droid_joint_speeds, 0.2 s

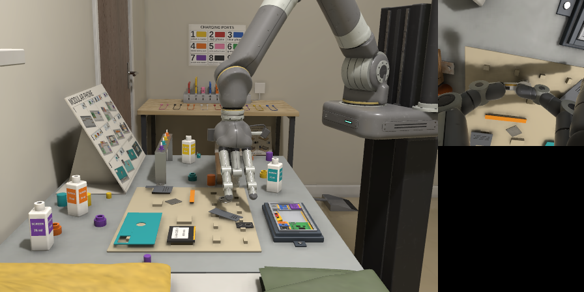R joints -22 36 -7 110 0 39 -85, 550 149 42, 0 3 -100, 13 99 3, 15, tips 0 -20 158, 30 118 163, 0 17 160, -30 118 162. Torso joints 728. Camera 914 1213 407, -29 -93 -23, -96 29 2

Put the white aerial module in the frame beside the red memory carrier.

[-0.45, -0.03, 0.00, 0.04, 0.07, -0.03, 0.61, 0.92, 0.000, 0.000, 0.000, 0.000, 0.000, 0.000, 0.000, 0.000, 0.000, 0.000, 0.000, 0.000, 0.000]
